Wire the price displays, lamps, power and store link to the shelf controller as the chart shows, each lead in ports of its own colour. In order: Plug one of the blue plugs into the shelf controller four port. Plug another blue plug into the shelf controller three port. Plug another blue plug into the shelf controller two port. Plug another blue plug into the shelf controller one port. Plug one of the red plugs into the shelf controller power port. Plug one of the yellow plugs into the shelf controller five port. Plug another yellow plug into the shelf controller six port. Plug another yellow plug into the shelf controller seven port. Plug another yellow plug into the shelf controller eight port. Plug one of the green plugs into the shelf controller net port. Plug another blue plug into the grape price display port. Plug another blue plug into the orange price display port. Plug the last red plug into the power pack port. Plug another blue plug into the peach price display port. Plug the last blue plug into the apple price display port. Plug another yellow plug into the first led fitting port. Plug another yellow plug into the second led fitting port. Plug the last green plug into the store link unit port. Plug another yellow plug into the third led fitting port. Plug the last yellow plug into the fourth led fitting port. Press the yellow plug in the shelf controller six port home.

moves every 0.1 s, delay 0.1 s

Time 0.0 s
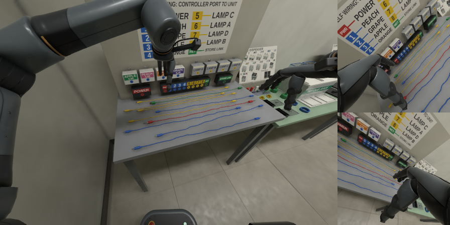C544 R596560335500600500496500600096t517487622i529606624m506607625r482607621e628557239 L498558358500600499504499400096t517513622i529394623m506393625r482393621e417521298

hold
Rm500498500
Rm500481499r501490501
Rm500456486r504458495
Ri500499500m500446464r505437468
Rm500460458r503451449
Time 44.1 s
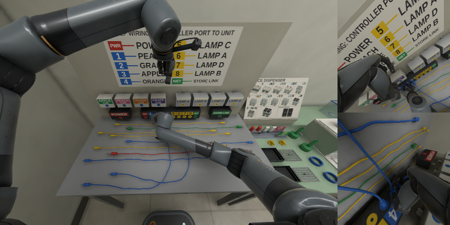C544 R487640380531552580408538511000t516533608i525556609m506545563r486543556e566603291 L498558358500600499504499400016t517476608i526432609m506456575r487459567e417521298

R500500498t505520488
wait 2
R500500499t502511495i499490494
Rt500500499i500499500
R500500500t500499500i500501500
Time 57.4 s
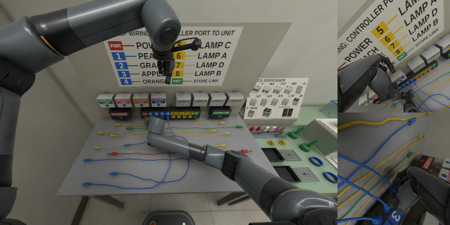C544 R478641372533554578409538512001t518532608i525555609m506545563r486543556e560605290 L498558358500600499504499400016t517476608i526432609m506456575r487459567e417521298

hold
R499499503497500500500
R498498506494500500500
R498499507t501510496i499488492
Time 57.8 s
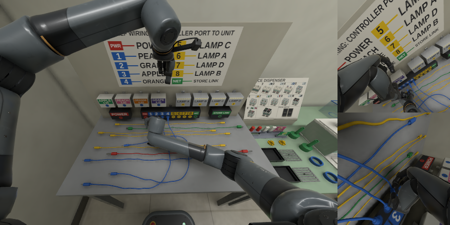C544 R478641372533555577409539512001t518532608i525555609m506545563r486543556e560604291 L498558358500600499504499400016t517476608i526432609m506456575r487459567e417521298

R499499506498500500500t501509496i499489492
R500499505
R500500504
R499500504
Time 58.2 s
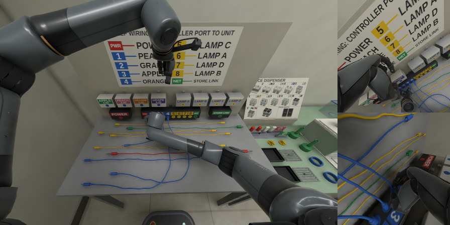C544 R478641375533558574409539510001t517532608i525555609m506545563r486543556e558602293 L498558358500600499504499400016t517476608i526432609m506456575r487459567e417521298

R499499504
R500500503
Rt502511496
Rt502513495i499487491
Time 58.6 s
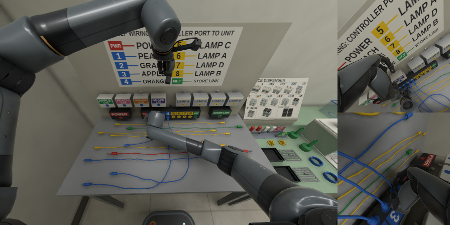C544 R477641376533558574409539510001t518532608i525555609m506545563r486543556e557602293 L498558358500600499504499400016t517476608i526432609m506456575r487459567e417521298

Rt502515494i499485490
Rt503517492i499484488
Rt503519491i499482487
Rt503521490i498481485
hold
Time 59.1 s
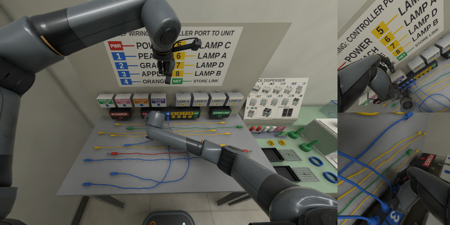C544 R477641376533558574409539510001t518532608i525555609m506545563r486543556e557602293 L498558358500600499504499400016t517476608i526432609m506456575r487459567e417521298

hold
R501500503
R501500505
R502500508501500500500
